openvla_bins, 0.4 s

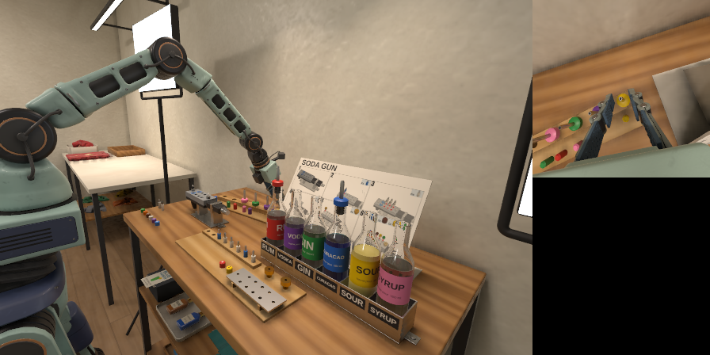R 54 89 1050, 38 76 52, 63 20 -75, 34. Base. Camera 422, 1 -97 -24

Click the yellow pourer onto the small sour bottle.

128 136 130 128 128 128 62 128 128 128
